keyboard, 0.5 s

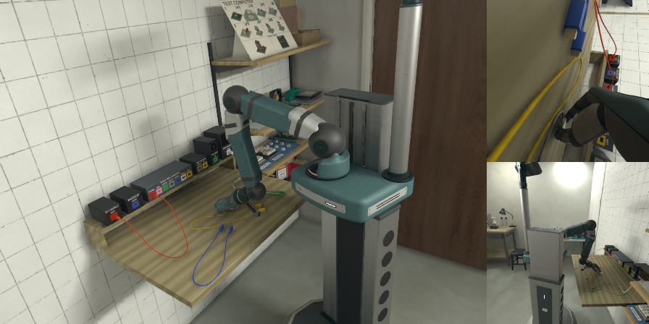R -171 775 1295, -23 57 79, -96 1 -28, 8, tips 16 30 125, 16 62 126, 7 44 67. Base. Camera 1589, -4 40 91, 99 11 0

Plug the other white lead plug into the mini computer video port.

> a2 r107 w1 x8 thumb 0 -1 0 index 0 1 0 middle 0 0 -3
